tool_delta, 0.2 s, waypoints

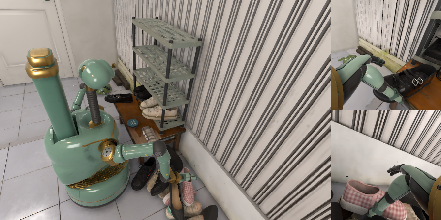R 217 956 570, 27 87 41, 96 -25 -9, 81, tips 12 -18 100, 18 96 100, 3 96 101. L -396 798 1197, 77 63 4, 6 0 -100, 81, tips 12 13 102, 18 -92 103, 4 -93 104. Camera 1150, 6 62 79, 100 -9 0

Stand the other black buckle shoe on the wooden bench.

R506505533503510503500t500502501i500498501m500498501 L500500500500499500500t500500500i500500500m500500500
